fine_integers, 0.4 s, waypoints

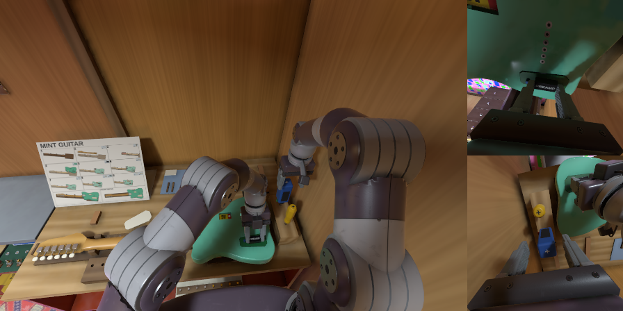R 431 -251 254, 1 0 -100, 0 100 0, 66. L 325 -117 101, -36 1 -93, 0 -100 0, 43. Base. Camera 24 -10 809, 71 -7 -70, -10 -99 0
43086,-25068,25397,40,31278,2,6617,32492,-11710,10092,-30833,10,5747,4286,0,0,0

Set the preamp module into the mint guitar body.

43106,-25069,25385,40,31275,-12,6617,32493,-11682,9572,-30837,11,5741,3440,0,-19,0
